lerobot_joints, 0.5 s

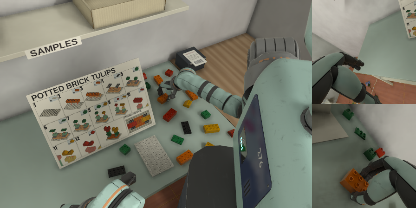R joints -13 14 32 92 33 -59 21, 276 -547 778, 0 0 -100, 79 -62 0, 29, tips 13 18 105, 20 60 105, 5 59 106. L joints 40 37 -39 135 82 -142 120, 386 122 1060, 0 0 -100, -100 0 0, 81, tips 13 10 103, 18 -89 104, 3 -90 105. Torso joints 357. Base. Camera 226 253 1630, 7 -66 -75, -99 -16 4
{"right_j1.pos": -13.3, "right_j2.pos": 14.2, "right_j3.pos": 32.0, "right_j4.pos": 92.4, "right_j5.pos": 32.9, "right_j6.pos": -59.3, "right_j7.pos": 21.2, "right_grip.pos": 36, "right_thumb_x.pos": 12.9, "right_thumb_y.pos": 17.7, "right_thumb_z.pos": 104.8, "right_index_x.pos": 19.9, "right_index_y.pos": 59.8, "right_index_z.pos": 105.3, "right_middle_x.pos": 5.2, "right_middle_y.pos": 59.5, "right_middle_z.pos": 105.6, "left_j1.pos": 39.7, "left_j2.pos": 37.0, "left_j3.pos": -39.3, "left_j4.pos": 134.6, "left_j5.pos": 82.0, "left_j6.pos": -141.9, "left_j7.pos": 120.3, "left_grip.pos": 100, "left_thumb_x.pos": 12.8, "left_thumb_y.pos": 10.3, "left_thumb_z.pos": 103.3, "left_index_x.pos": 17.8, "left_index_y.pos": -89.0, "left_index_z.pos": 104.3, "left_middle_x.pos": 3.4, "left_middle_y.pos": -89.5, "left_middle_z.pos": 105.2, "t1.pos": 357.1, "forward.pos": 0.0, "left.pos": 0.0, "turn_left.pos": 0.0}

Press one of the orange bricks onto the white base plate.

{"right_j1.pos": -15.0, "right_j2.pos": 15.9, "right_j3.pos": 31.6, "right_j4.pos": 97.2, "right_j5.pos": 37.7, "right_j6.pos": -63.8, "right_j7.pos": 20.7, "right_grip.pos": 14, "right_thumb_x.pos": 15.8, "right_thumb_y.pos": 46.2, "right_thumb_z.pos": 94.6, "right_index_x.pos": 18.9, "right_index_y.pos": 46.5, "right_index_z.pos": 101.4, "right_middle_x.pos": 5.2, "right_middle_y.pos": 46.6, "right_middle_z.pos": 100.1, "left_j1.pos": 39.7, "left_j2.pos": 37.0, "left_j3.pos": -39.3, "left_j4.pos": 134.7, "left_j5.pos": 82.0, "left_j6.pos": -141.9, "left_j7.pos": 120.4, "left_grip.pos": 100, "left_thumb_x.pos": 12.8, "left_thumb_y.pos": 10.3, "left_thumb_z.pos": 103.3, "left_index_x.pos": 17.8, "left_index_y.pos": -89.0, "left_index_z.pos": 104.3, "left_middle_x.pos": 3.4, "left_middle_y.pos": -89.5, "left_middle_z.pos": 105.2, "t1.pos": 357.1, "forward.pos": 0.0, "left.pos": 0.0, "turn_left.pos": 0.0}
